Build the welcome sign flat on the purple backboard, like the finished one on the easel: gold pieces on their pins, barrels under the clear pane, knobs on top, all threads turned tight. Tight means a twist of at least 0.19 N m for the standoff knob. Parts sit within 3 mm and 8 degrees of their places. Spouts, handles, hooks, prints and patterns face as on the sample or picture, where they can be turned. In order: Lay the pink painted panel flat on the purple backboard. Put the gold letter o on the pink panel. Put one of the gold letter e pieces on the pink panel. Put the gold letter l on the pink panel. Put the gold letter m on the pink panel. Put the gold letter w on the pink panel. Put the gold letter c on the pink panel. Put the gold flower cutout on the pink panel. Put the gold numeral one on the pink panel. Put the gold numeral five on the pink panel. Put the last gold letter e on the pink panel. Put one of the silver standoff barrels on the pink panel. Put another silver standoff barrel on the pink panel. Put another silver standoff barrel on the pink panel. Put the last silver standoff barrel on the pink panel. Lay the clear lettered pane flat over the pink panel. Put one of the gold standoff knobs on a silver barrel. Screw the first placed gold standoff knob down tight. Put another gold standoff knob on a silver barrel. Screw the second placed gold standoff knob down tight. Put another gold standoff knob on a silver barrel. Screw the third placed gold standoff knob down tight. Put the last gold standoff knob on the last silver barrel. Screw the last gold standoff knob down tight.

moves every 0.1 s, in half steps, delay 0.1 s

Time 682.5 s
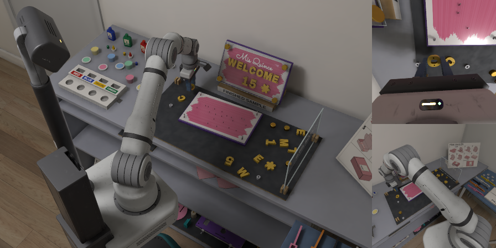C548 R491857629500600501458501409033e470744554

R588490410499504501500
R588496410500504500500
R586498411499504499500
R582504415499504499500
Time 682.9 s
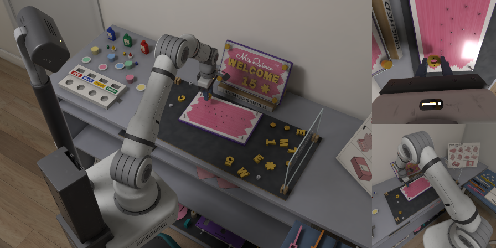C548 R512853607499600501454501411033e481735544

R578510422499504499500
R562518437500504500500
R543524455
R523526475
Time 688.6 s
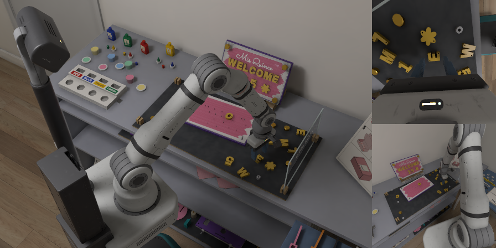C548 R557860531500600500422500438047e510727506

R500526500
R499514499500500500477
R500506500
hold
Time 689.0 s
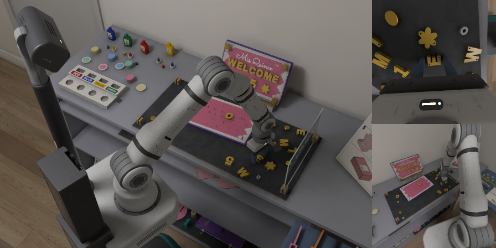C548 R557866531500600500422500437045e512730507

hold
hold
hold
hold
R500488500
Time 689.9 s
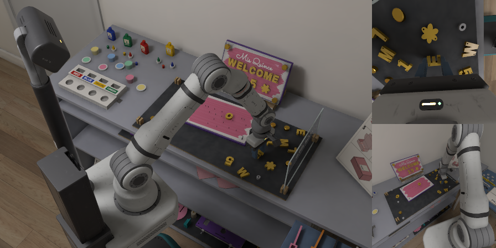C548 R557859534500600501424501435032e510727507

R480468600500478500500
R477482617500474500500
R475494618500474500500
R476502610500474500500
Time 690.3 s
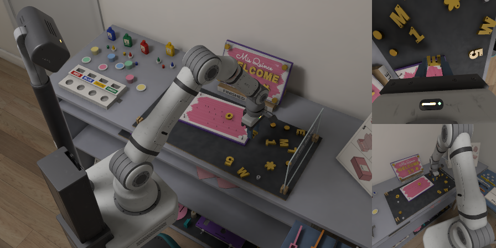C548 R552853556500600500436500423032e503726516

R479508599501476501500
R485520576501482501500
R489528552501486499500
R494526528501492499500
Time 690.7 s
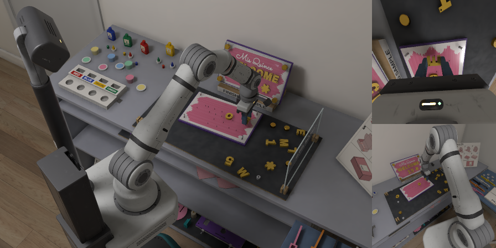C548 R549855574500600500448500415032e501734527

R498518510
R500510500
R500504500
hold
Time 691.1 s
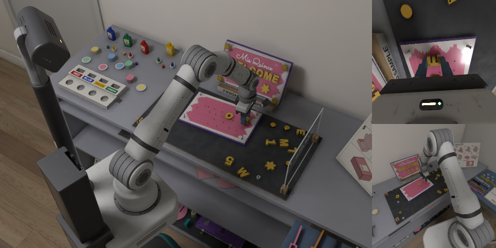C548 R548860578500600500451500413032e501737530

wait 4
R500500497
R500502497
R499504499
R500506500
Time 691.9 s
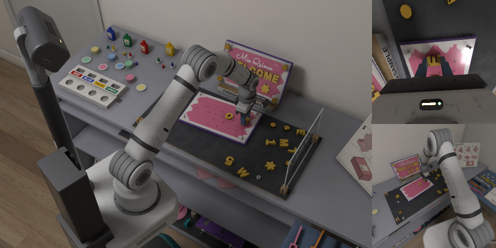C548 R548860578500600500451500413032e502737530

R500506500
R500504500
R500504500
R500506500
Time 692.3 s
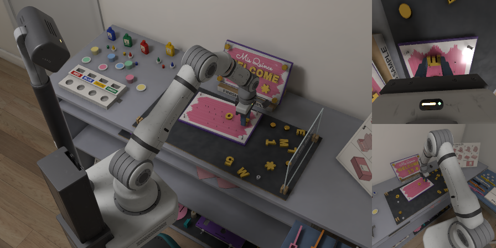C548 R548861578500600500451500413032e502738531

hold
R499502499
R499502499500502500510
R500502500500502500509
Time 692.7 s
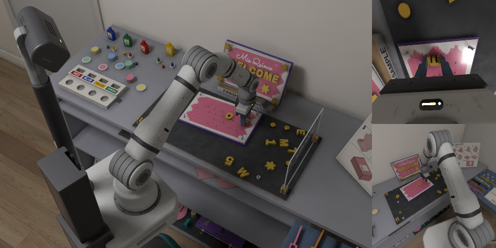C548 R548862578500600500451500413032e502739531

hold
hold
hold
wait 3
R501484499
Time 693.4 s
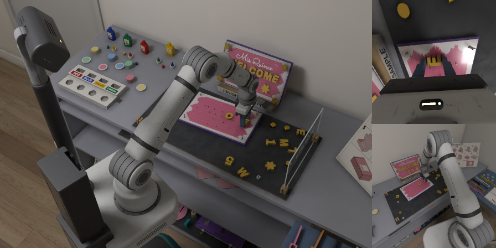C548 R548862578500600500450500413041e502739531

R506470494500498500481
R523458478497496494500
R545454460493492487500
R570464438490488481500
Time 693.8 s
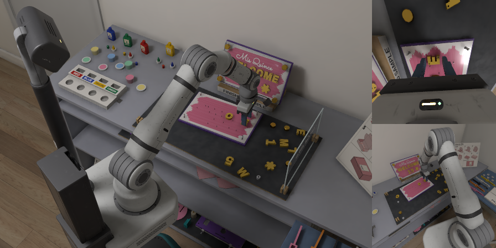C548 R550857576502600499451501413040e501735529

R589476422488484476500
R600486414488482470500
R600492414489482469500
R599500415489482469500
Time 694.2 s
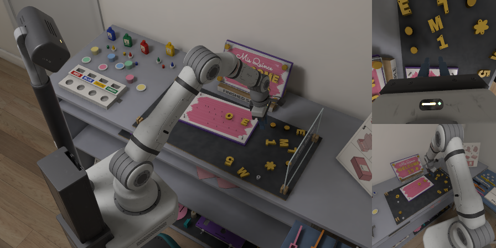C548 R565851562516598493460500408022e504731521

R596506421489482469500
R580514433491484473500
R560522450493486479500
R534526472
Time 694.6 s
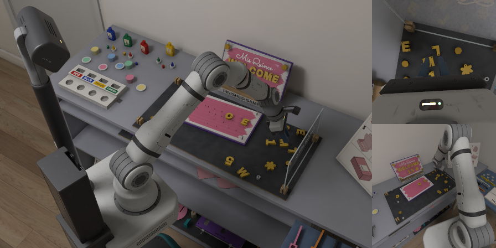C548 R588852543541591489474500403022e510733514

R511524489500498494500
R501514499500500497500
hold
hold
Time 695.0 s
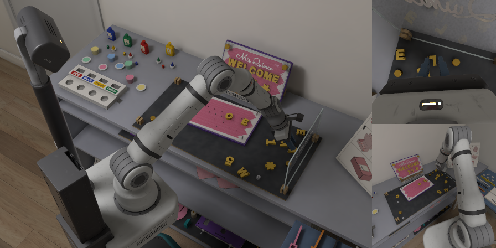C548 R592857539546588490477501403022e514736514

R500500500
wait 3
R500508500
R500520500
R500530500
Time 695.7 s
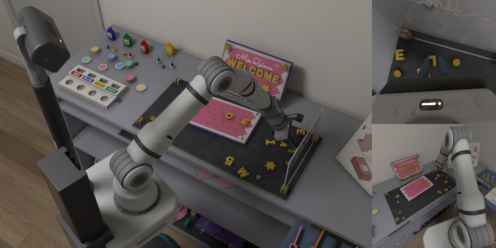C548 R592858539546588490477501403022e514736514

R500532500
R500524500
R500512500500500500477
R500506500
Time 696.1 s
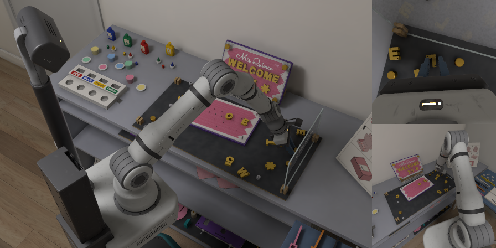C548 R592864539546588490477500403022e516741515

hold
R500502500
hold
hold
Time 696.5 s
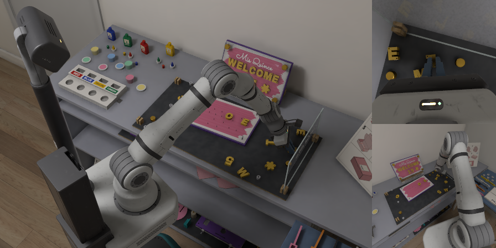C548 R592865539546588490477500403008e517741515

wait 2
R500488500
R496474501
R481460512500508500500
R466454525500520500500
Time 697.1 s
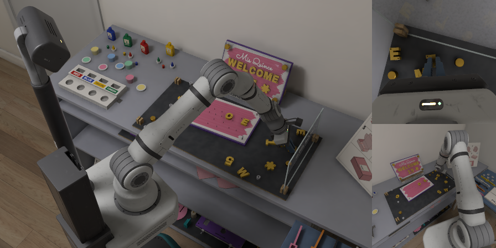C548 R592863539546588490477500403008e516739515

R443460541500538500500
R423470552500554500500
R410480562500562500500
R406486566499566501500
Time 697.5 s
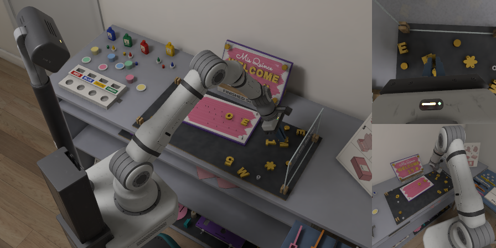C548 R580854547542588478452501412008e507735522

R404492568499566501500
R403496569500566500500
R401496568500566500500
R401498568499566501500
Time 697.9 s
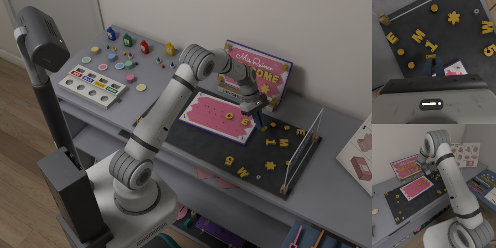C548 R560852563526588460416501446008e499739534

R401500571501566501500
R403504572501566501500
R404504571501568501500
R408508569500566500500
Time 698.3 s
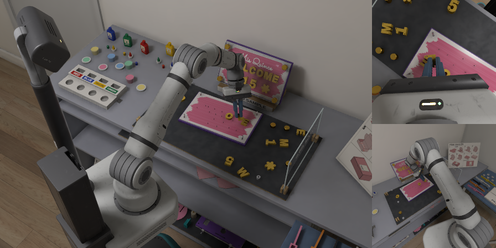C548 R538852578504588452400500493008e494747544

R420510561500560500500
R434514550501552501500
R451518539501540501500
R464522529501528501500
